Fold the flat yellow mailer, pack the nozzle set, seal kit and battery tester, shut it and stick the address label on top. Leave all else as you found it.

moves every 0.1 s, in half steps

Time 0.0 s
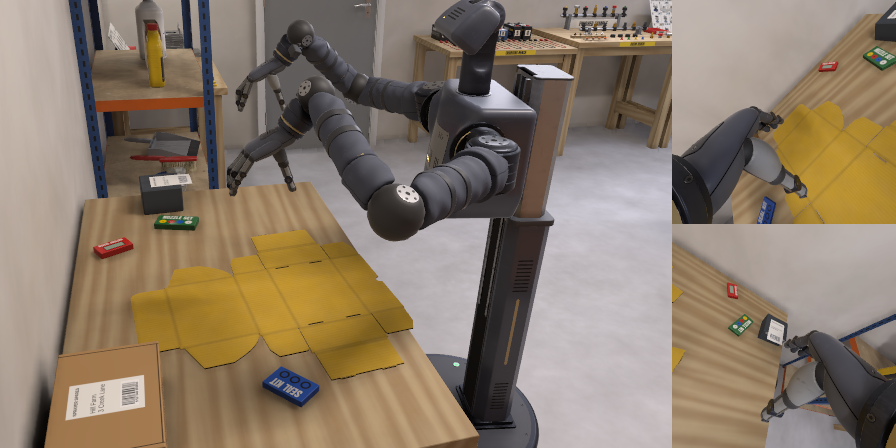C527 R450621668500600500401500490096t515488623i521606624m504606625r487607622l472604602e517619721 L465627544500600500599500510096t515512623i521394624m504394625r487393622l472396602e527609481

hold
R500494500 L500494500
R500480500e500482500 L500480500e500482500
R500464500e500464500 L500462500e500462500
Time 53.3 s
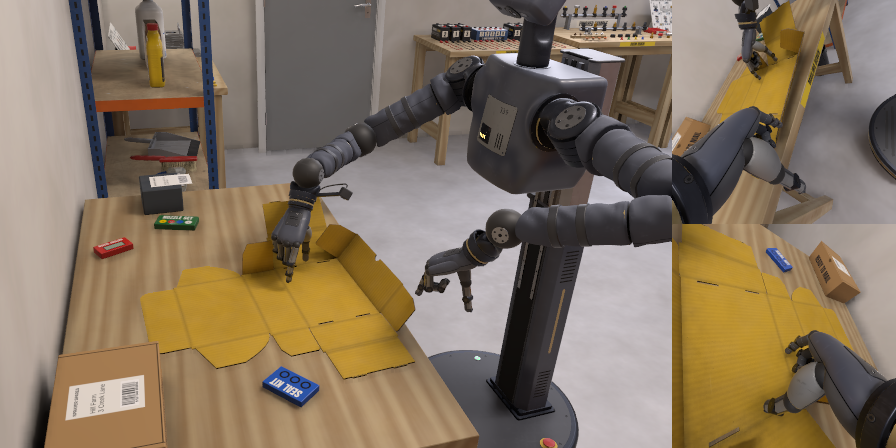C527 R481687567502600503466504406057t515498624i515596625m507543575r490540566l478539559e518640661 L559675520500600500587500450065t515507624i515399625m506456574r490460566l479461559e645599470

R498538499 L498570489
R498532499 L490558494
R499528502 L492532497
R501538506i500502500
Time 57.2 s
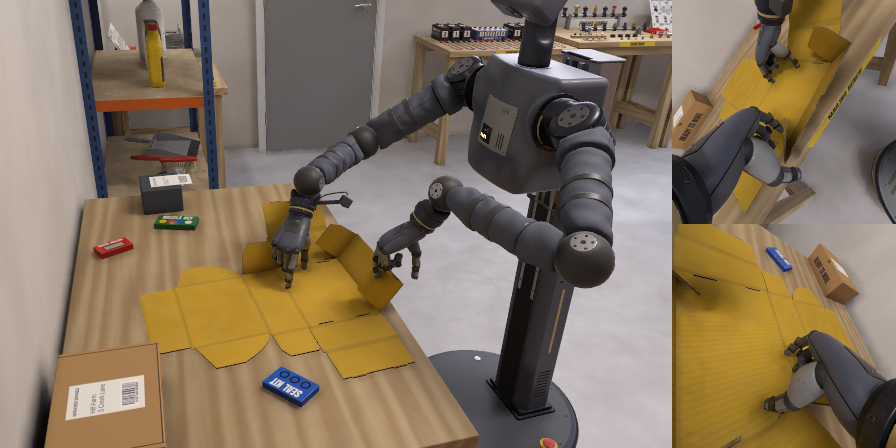C527 R481691566500600500466500406052t515500625i515592626m507543573r490541565l479540559e519642661 L538676544510599499599490486047t515493625i515405624m506457573r491460564l479461558e605627476

L517528522r499500502
L514526516i500496499r500500501
L506518509i500502501
Li500506503
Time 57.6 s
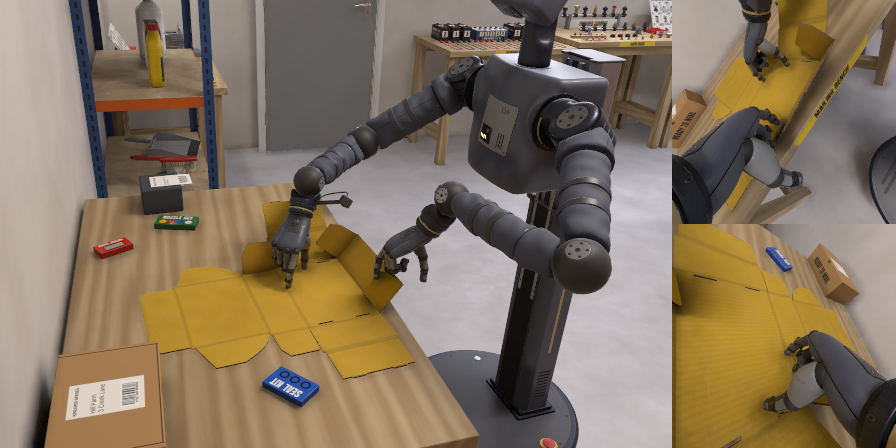C527 R481691566500600500466500406052t515500625i515592626m507543573r490541565l479540559e519642661 L542680548510600499599490486056t515497625i514394621m506456574r490460566l479461559e605630478

L485490490501490498500i501509503
L472472477499478497500i501509503
L462468471498470499500t500498497
L458476469500466500500t500494499i500510502r500500499e477490502
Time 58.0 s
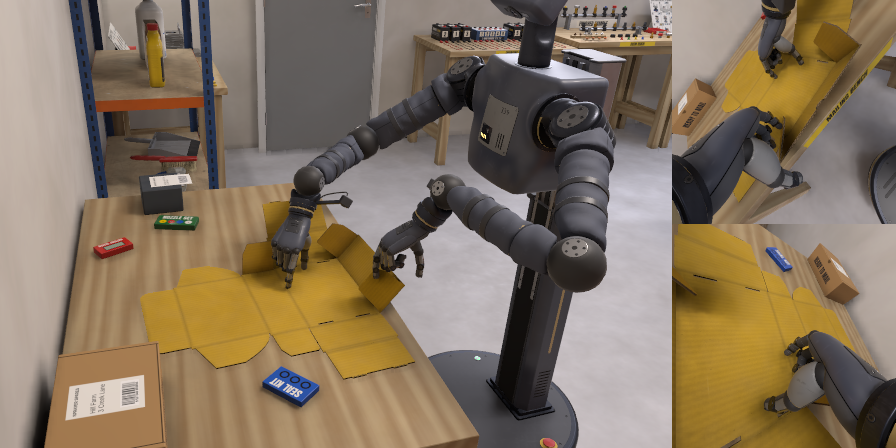C527 R481691566500600500466500406052t515500625i515592626m507543573r490541565l479540559e519642661 L538675545510599500599490500051t515496624i515404625m506456574r490460566l479461559e603629478

L457486468500462500500t501485500i501518501m500500497r500500497l500500498
L457496468501462498500t501480500i501524500l501500497
L454504471501462498500t502478498i502525498m500500497r500500497
L452510472498464499500t502480495i502521497m500500497r500500497l501499497
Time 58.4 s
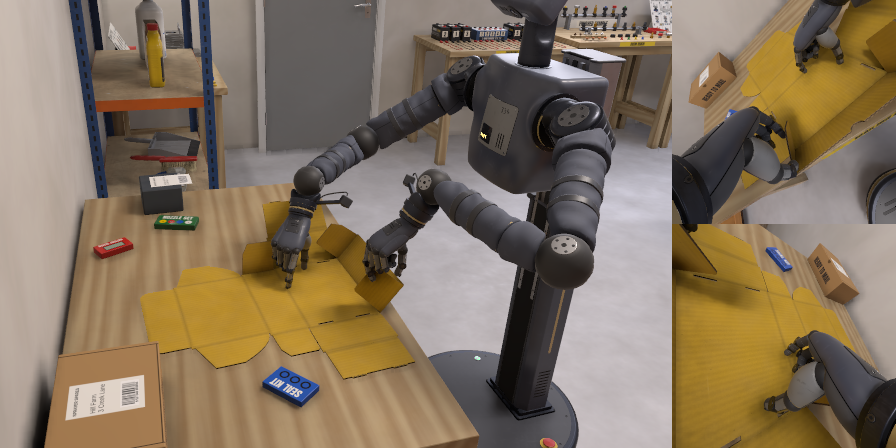C527 R481691566500600500466500406052t515500625i515592626m507543573r490541565l479540559e519642661 L531673540510599503597489523025t516480624i516424626m506456572r490460563l479461557e598630480

L453516477498470499500t501490496i501511498m500500497r500500497
L456526477498476499500t500496498i500499500m500500497r500500497l500500498
L471526479t500502500i499492502m500500497r500500497l500500498
L489516484500502500500t500508503i499492502m500500497r500499498
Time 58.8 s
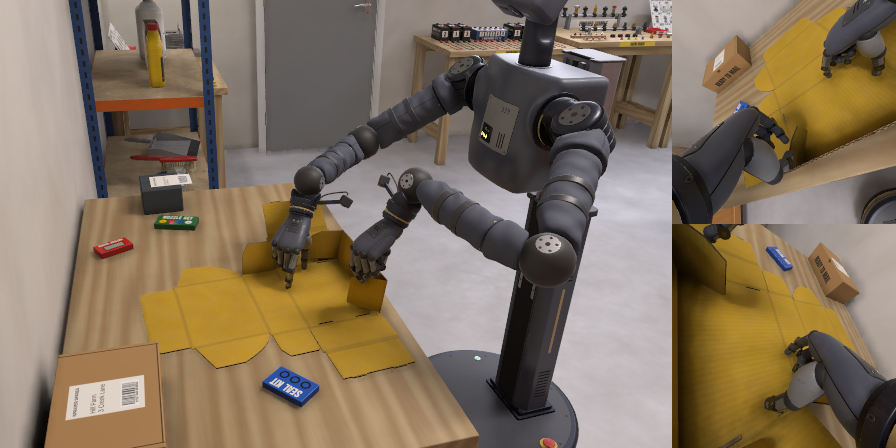C527 R481691566500600500466500406052t515501625i515593626m507543573r490541565l479540559e519642661 L522673535509599505590490543005t517465618i517435624m506456568r491460560l479460554e593631483

L502498485500514500500t500508503i500499500m500500497l500499498
L506482483500520500500t499507503i500501499m500500497r499499498
L505466482500522500500t499511502i500493500m500500497r499499497l500499498
L501456479500524500500t498521503i498478500m500500503r500500502l500501502
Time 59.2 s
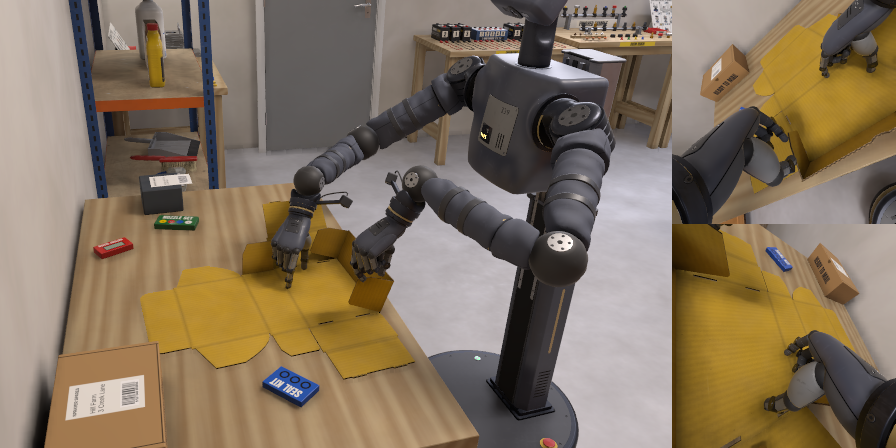C527 R481691566500600500466500406052t515500625i515592626m507543573r490541565l479540559e519642661 L523669532510599503594490532016t517475621i517431625m506456564r490459557l479459552e596627479

L492464476499530502500t496520502m500500510r500501508l500502507
L479476470498534506500t499515500i499488496r500501509
L464490463497538508500t500504499i500497500e523470482
L451504457496542510500t502495501i501507500m500500501r500500501e521478485
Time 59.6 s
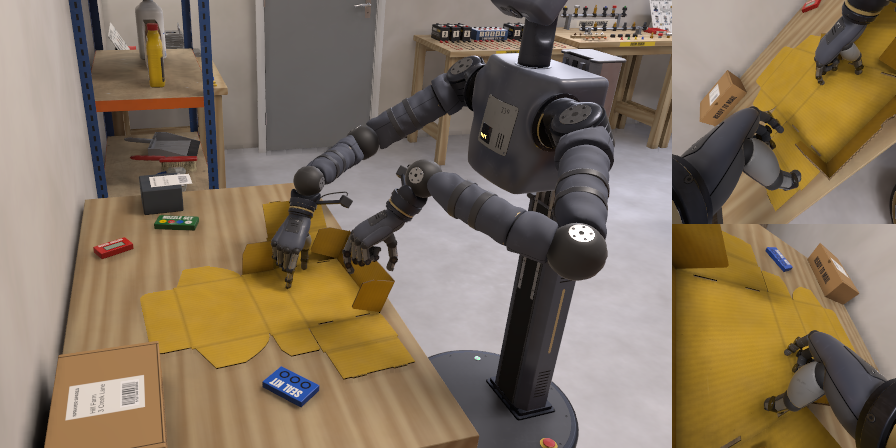C527 R481691566500600500466500406052t515500625i515592626m507543573r490541565l479540559e519642661 L521663528507600500599493513044t514494623i515413623m506457573r490460565l478461558e601621475

L440514452496548514500t501500498i500503494m500500501r500500501l501500501
L433518448496554517500t500498493i500503492
L432518443496556517500i499499492
L430518442496556517500t500497491i500502492
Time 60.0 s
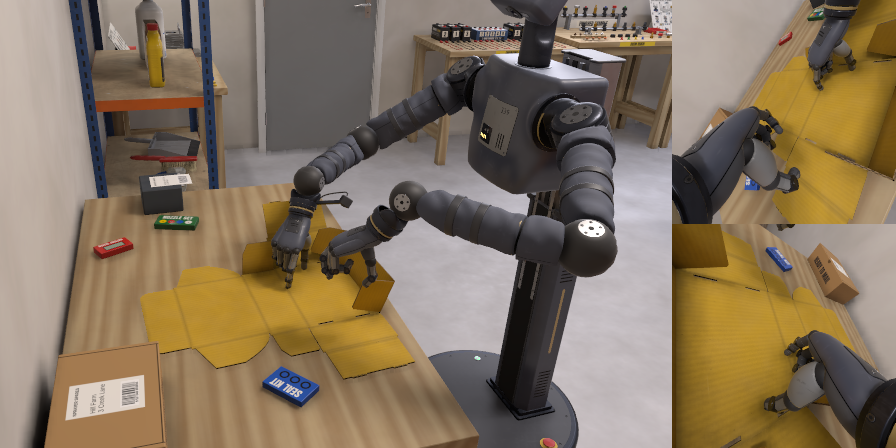C527 R481691566500600500466500406052t515500625i515592626m507543573r490541565l479540559e519642661 L507665516495600496596504471039t515491618i515417617m506457574r490460566l479461560e604619474

L429518443496556517500t500495491i500504492
L431522444495556518500t500495497i500503500
L434532446494552517500t500499498i500500499
L441546451495548516500t500498500i500502499
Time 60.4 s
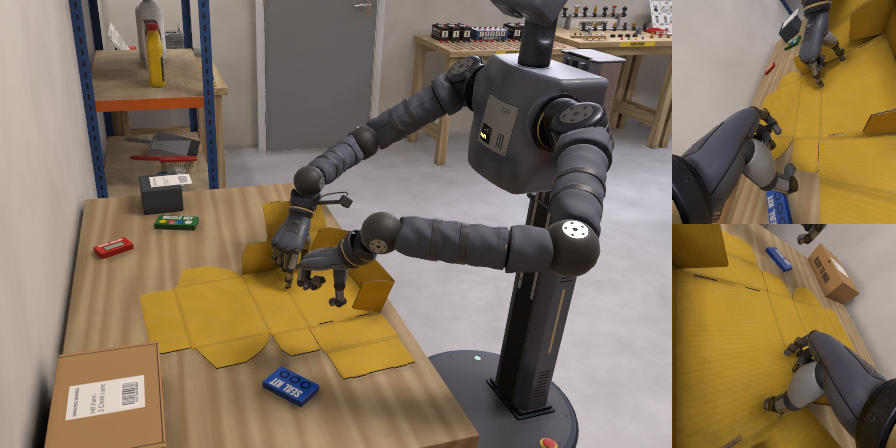C527 R481691566500600500466500406052t515500625i515592626m507543573r490541565l479540559e519642661 L493669504481598498576513437033t515486612i515420613m506456574r490460566l479461560e597622477

L456568465496536510500t500492498i501509495m500500498r500500498l500499498
L472590477498522506500t501497495i501503496m499500500r500500499l500499500
L486590489498510503500t500495499i500504499m500500499l500500499
L494576494t501502497i500497499m500500501r500500501l500500501
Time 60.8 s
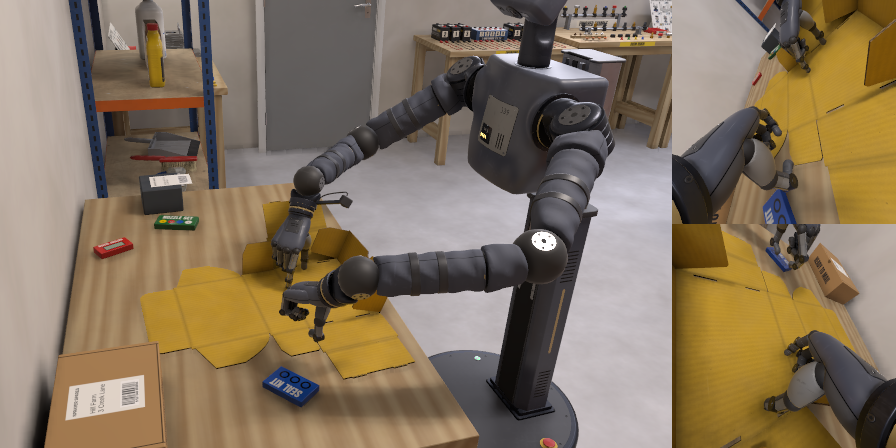C527 R481691566500600500466500406052t515500625i515592626m507543573r490541565l479540559e519642661 L488682500476597501563516424025t516482608i516426608m506457574r490460565l479461559e589630484

L495548497t500501499
hold
L494506498
hold
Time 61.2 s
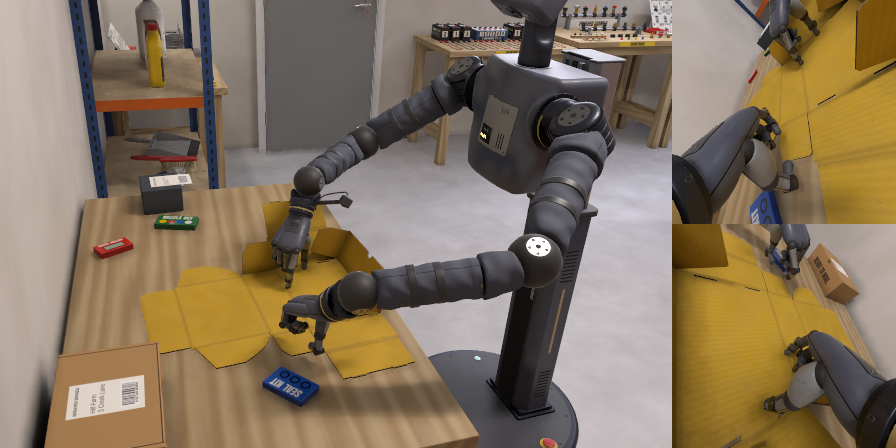C527 R481691566500600500466500406052t515500625i515592626m507543573r490541565l479540559e519642661 L487690499475597500562516423028t516483607i516423607m506456574r490460566l479461559e588633486

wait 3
L496506500
L496508500
hold
hold
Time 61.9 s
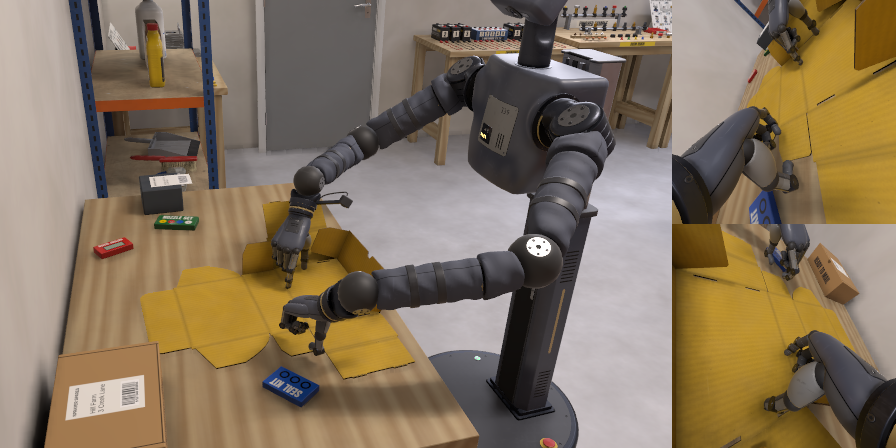C527 R481691566500600500466500406052t515500625i515592626m507543573r490541565l479540559e519642661 L488690500475597500562516423028t516483607i516423607m506456574r490460566l479461559e588633486

L494522501
L495538504
L494536506
L492522505
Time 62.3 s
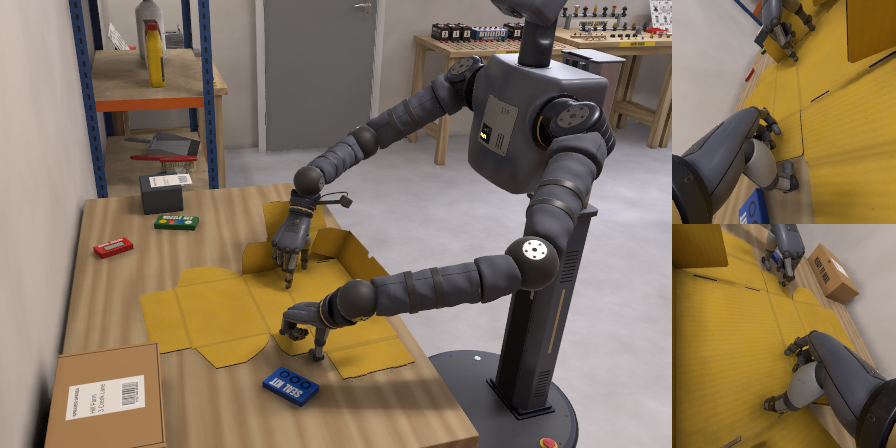C527 R481691566500600500466500406052t515500625i515592626m507543573r490541565l479540559e519642661 L487695501475597500562516423028t516483607i516423607m506456574r490460566l479461559e588635488

L491510506e494496501
L492510509
L491510511
L491508511
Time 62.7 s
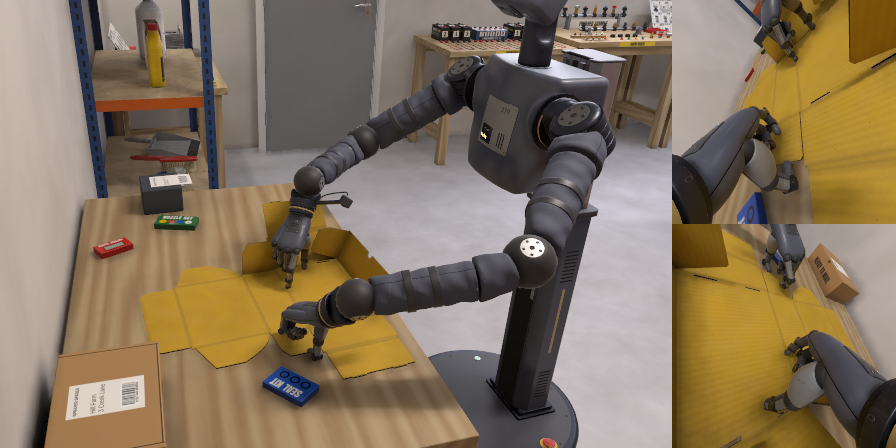C527 R481691566500600500466500406052t515500625i515592626m507543573r490541565l479540559e519642661 L487695502475597499563515423028t515483607i516423607m506456574r490460566l479461559e587635488

L491504511t500500499
L491500511t500499499
L492494509
L492490509t502498499
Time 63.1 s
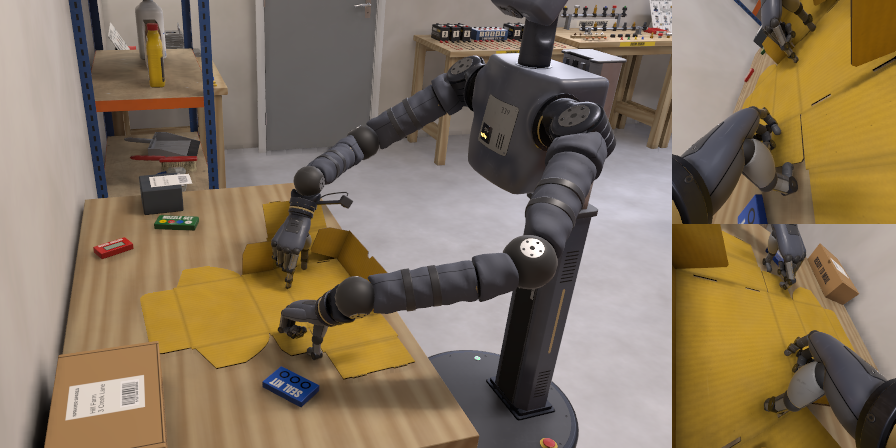C527 R481691565499600500466500406053t515500625i514592626m507543573r490541565l479540559e520642661 L487694502475597499563515423030t514485607i516423607m506456574r490460566l479461559e587634488

L491488511
L490488512t503497498
L491486514
L490486515t503496497
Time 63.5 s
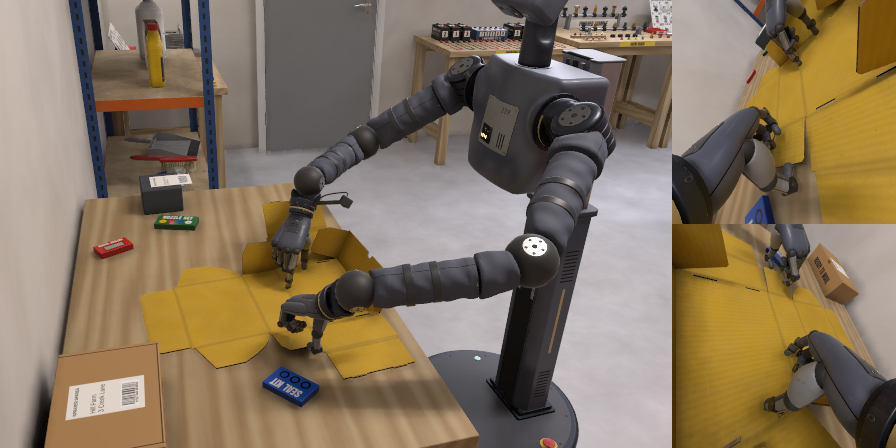C527 R481691565499600500466500406053t515500625i514592626m507543573r490541565l479540559e520642661 L486691503475597499562515423030t515485608i516423607m506456574r490460566l479461559e587633487

L489486517t503495497
L488488519
L488494519
Lt503496498
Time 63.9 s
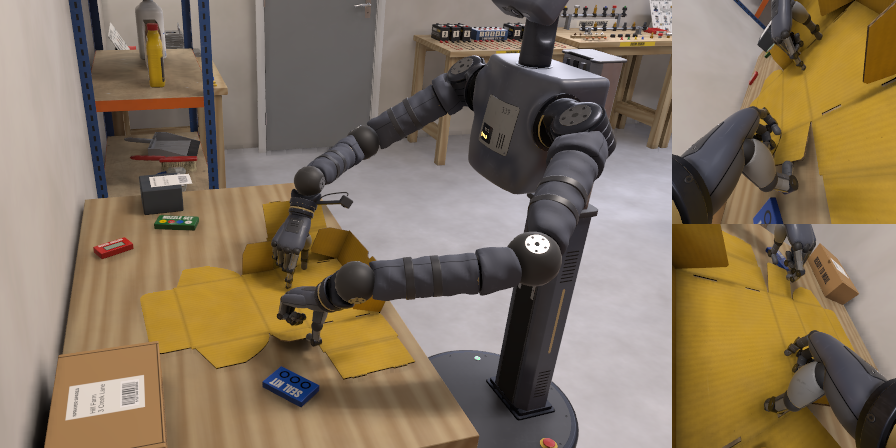C527 R481691565499600500466500406053t515500625i514592626m507543573r490541565l479540559e520642661 L486687503475597499563515423028t515483607i516423607m506456574r490460566l479461559e587632486

hold
hold
L490500520t503497498
L487490525
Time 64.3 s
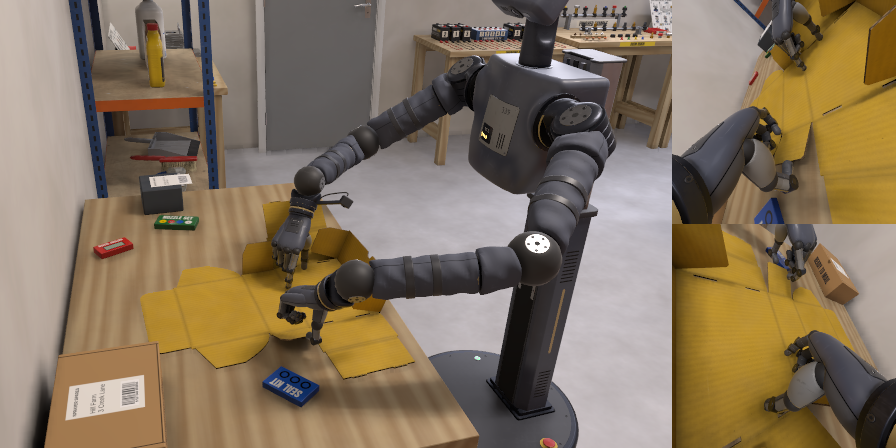C527 R481691565499600500466500406053t515500625i514592626m507543573r490541565l479540559e520642661 L486686503475597499563515423028t515483606i516423607m506456574r490460566l479461559e587631486

L482482531
L482482536
L480484542
L478488545t503500499
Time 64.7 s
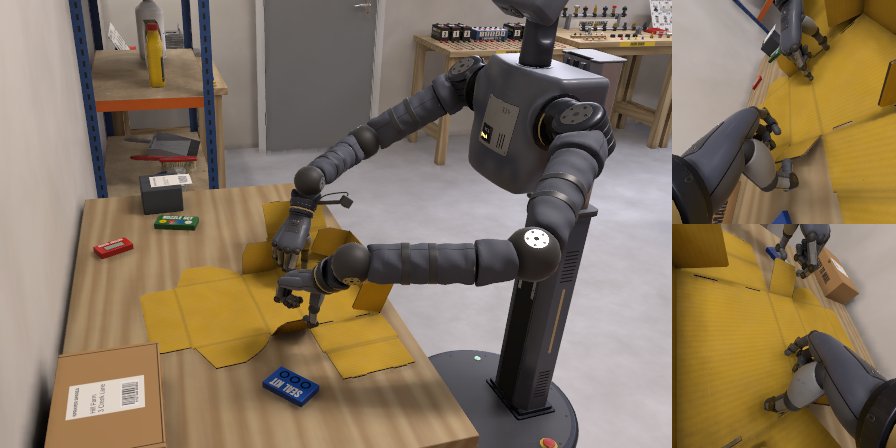C527 R481691566499600500466500406052t515500625i514592626m507543573r490541565l479540559e520642661 L484680507475597499562515423026t516480605i516423607m506456574r490460566l479461559e586629485

L476494549
L477500547t502503500e480494509
L479506544t502504501
L479510544t501504501
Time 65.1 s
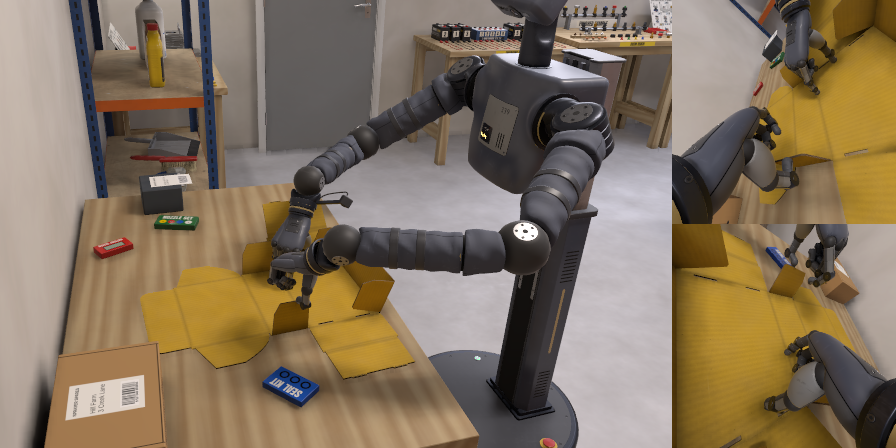C527 R481691566500600500466500406052t515501625i515593626m507543573r490541565l479540559e520642661 L480676517475597499562515423024t517479605i516423607m506456574r490460566l479461559e581627487

L479514541501494498500t501505501
R500540507 L479520537501490498500
L481524533500488500500t501505501
L483530530500488500500t500504501
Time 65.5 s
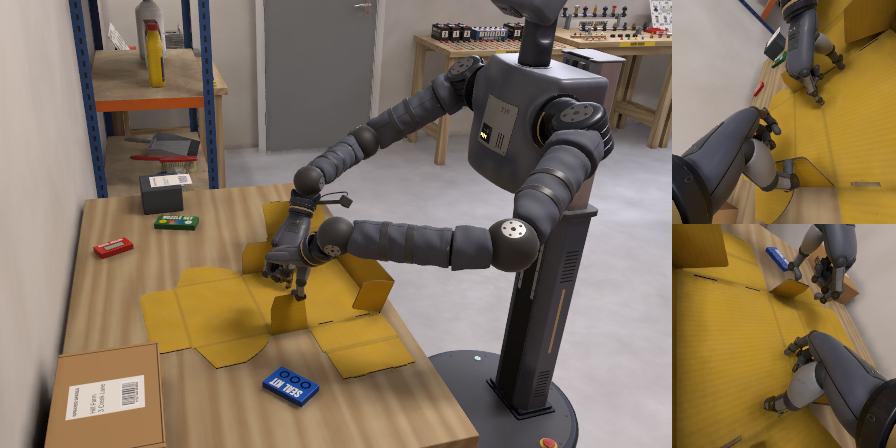C527 R481691566500600500466500406052t515501625i515592626m507543573r490541565l479540559e520642661 L476678526476597498567515427028t518483606i516423607m506456574r490460566l479461559e578628490

L481532530502490501500
L480534528500490500500
R502540508 L482538524500490500500
L485540519500492500500t499500499
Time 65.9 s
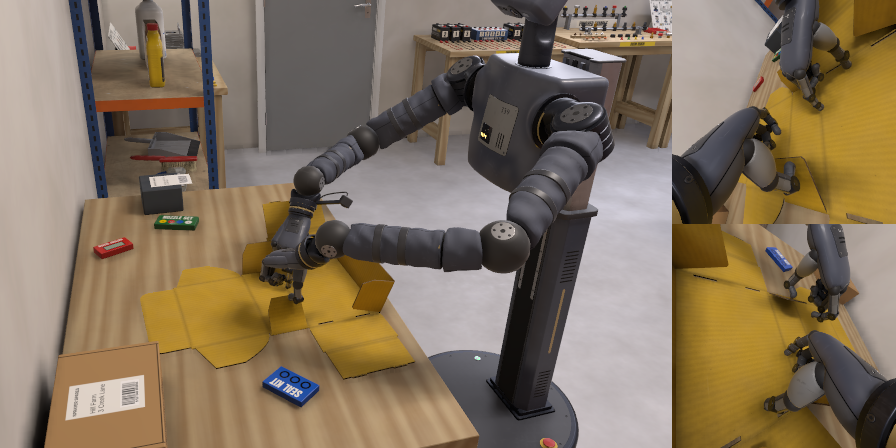C527 R481691566500600500466500406053t515500625i515592626m507543573r490541565l479540559e520642661 L474684532475597496572516432030t517485607i516423607m506456574r490460566l479461559e576631494

L489540514t499499499
L489538510t499499499
L490532505t499499499
L493524503
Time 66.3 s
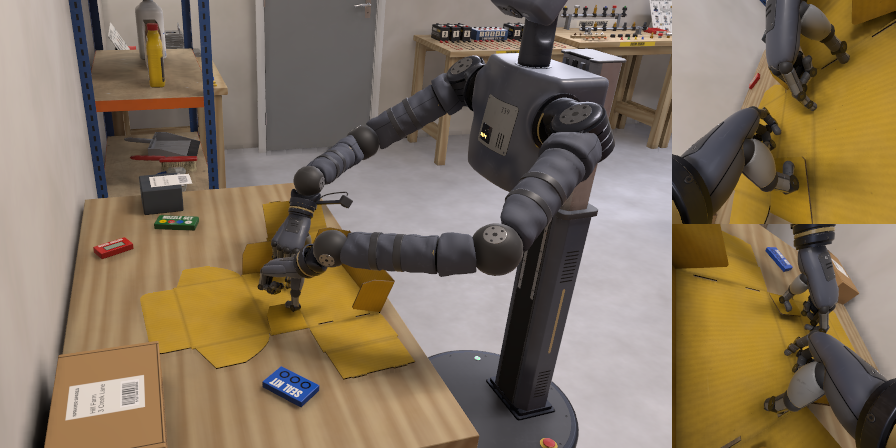C527 R481691566500600500466500406052t515500625i515592626m507543573r490541565l479540559e519642661 L472691535475597496573516433029t516484607i516423607m506456574r490460566l479461559e574634497

L497496493
L500470488e506480480
L501456479501502498500e506472475
L506462475501506498500
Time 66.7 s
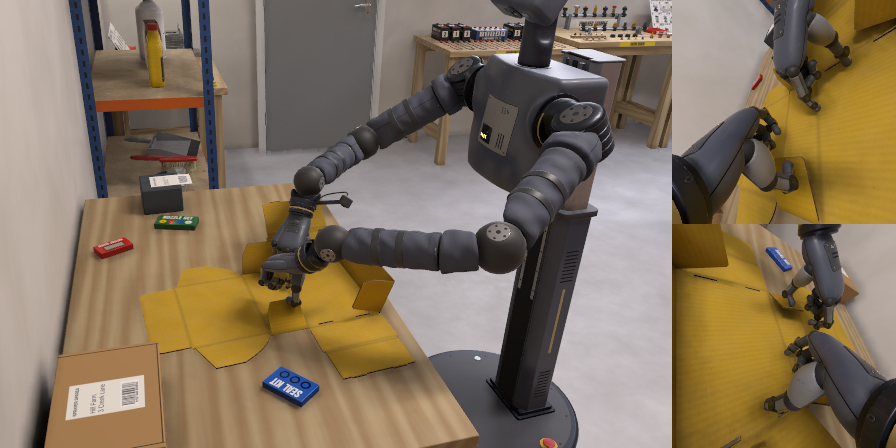C527 R481691566500600500466500406052t515500625i515592626m507543573r490541565l479540559e519642661 L473686533475597496573516433028t516483607i516423607m506456574r490460566l479461559e575631494

L508466469501510498500
L510472469501512498500
L511476464500512500500
L514480459500512500500
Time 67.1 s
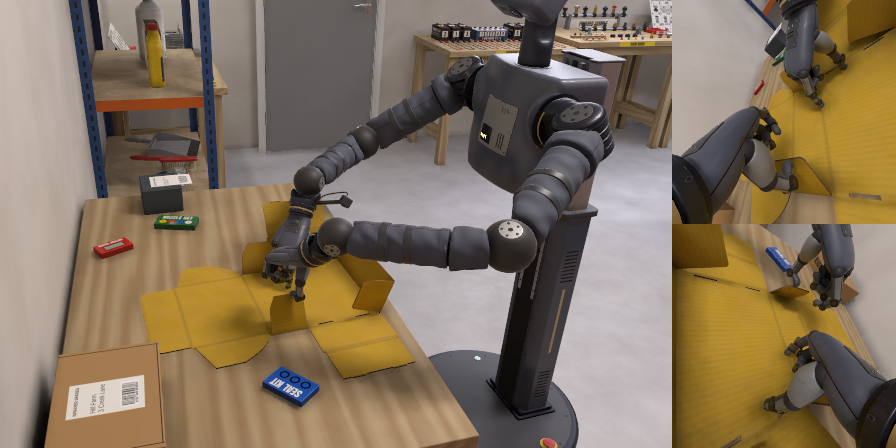C527 R481691566500600500466500406052t515500625i515592626m507543573r490541565l479540559e519642661 L476678527475597498567516428028t516483607i516423607m506456574r490460566l479461559e578628490

L521468449501512498500
R502538508 L532460442502510497500
R502532508t500497500i500504500 L553468439502508497500
R500522507t500495500i500505500r500500501 L574488440502506497500e572484453
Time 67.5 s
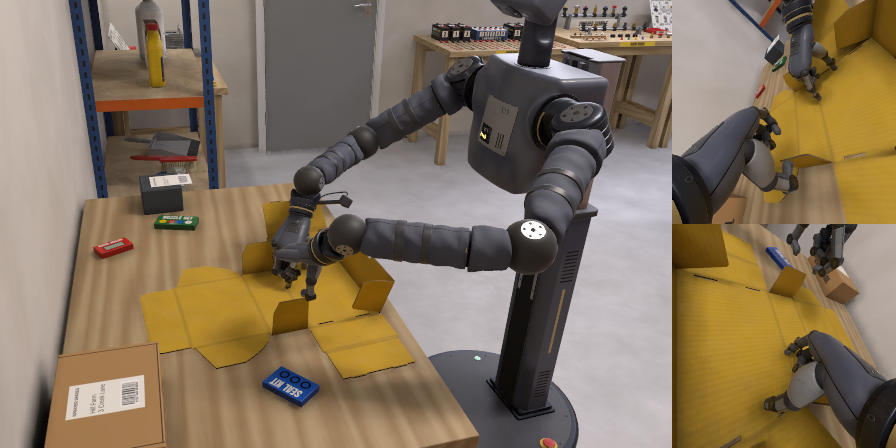C527 R481691566500600500466500406053t515500625i515593626m507543573r490541565l479540559e519642661 L485671516476597500562516423028t516483607i516423607m506456574r490460566l479461559e586625483

R501502506t500495500i501506500m500500501l500499501 L584500442503504495500e581484454
R503484502507498497500 L586504443503504495500
R512480496504484498500i501503499 L586512443503504495500
R525486494500466500500t500501500i500499500 L586520443
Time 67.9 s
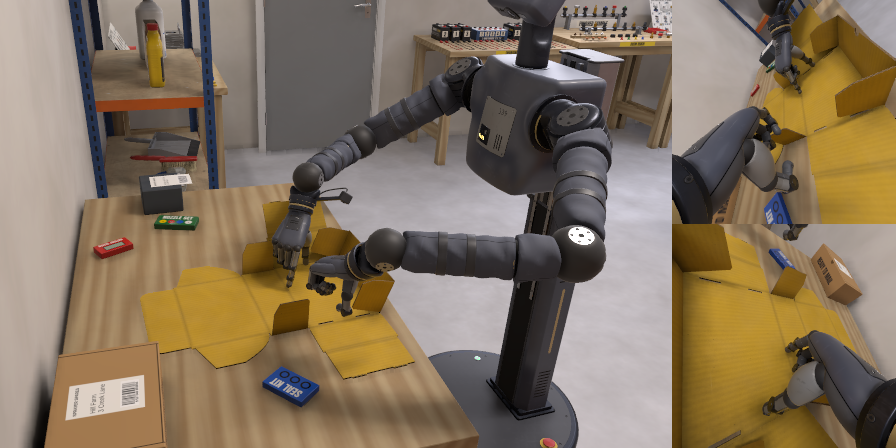C527 R482689566501600502470502404061t515495625i515599626m507543574r490541566l478539560e518641662 L503671504478598503560515421028t516483607i516423607m506456574r490460566l479461559e604622475

R539498494500454500500t500505501i500494501m500500499l501500499 L581532443502502497500
R543500492497446501500t500501500i500498500m499500500l501500500 L575544441
R543502492497444501500t500503501i500495501 L566556445
R540502492498448499500t500511501i500488501m500500497r500500497l500501498 L554564452
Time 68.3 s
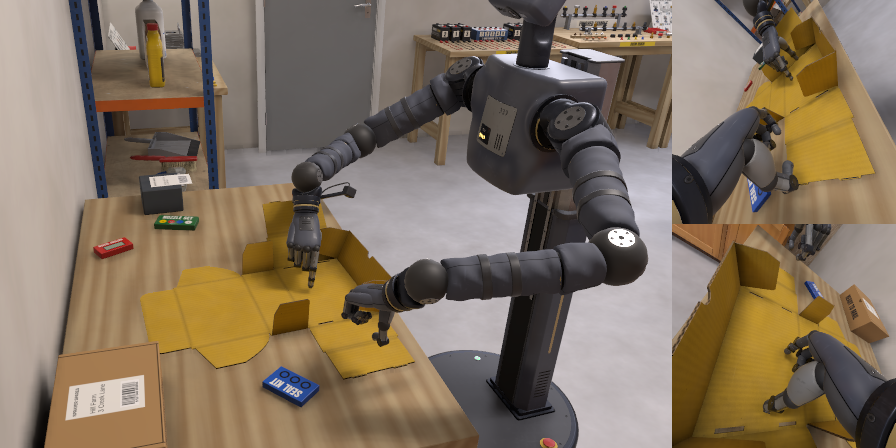C527 R491689565500600501507501400057t515497625i515595626m506543574r490541566l479539560e518640660 L519680492480598504559515421028t516483607i516423607m506456574r490460566l479461559e618622472

R533506493498460499500t500499500i499500500m501500500r499500500l500501500 L534564472
R522512495498472499500t500507501i500493501m501500499r500500499l500500499 L513554491500500500500e501514506
R512522500498486499500t500494498i500508498m500500502r500500502l500500501 L499532502
R502526501t500502500i500498500m500500501r500500501 L497512501
